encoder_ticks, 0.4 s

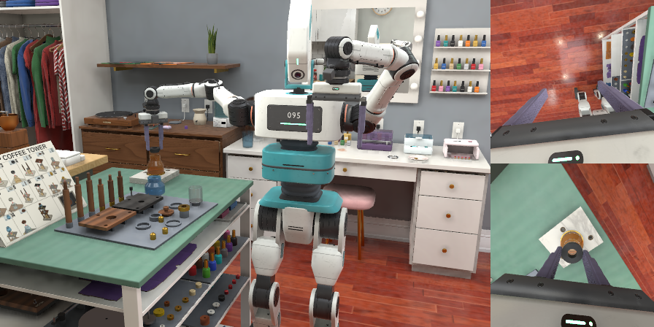R joints 75 144 -91 67 104 -86 59, -133 -739 161, 0 -1 -100, -69 72 0, 52. L joints 139 25 -123 71 -47 97 -144, 497 195 375, 0 0 -100, 0 -100 0, 128. Torso joints 391. Base. Camera 1813 364 654, -92 -30 -25, -31 95 0
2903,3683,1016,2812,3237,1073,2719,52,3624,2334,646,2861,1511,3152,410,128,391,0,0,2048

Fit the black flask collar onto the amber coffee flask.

2918,3682,998,2820,3229,1088,2725,44,3624,2334,646,2862,1511,3152,410,128,391,0,0,2048
